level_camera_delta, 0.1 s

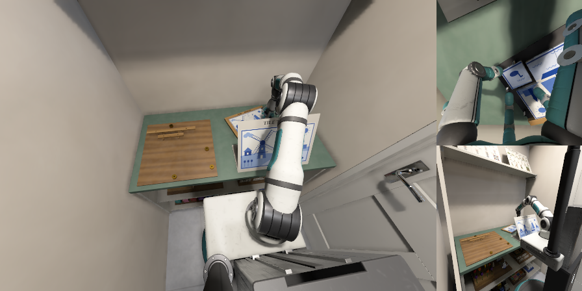R 374 718 710, 16 98 -10, -45 17 88, 66, tips 0 -32 147, 113 -36 129, 35 48 147, -18 25 147, -113 -37 129. Base. Head -8 56. Camera 778, 0 83 56, 100 0 0

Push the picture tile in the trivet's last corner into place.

R502500499498551502494t500500500i500500500m493490500r500500500l500501500 B500500500 E500500
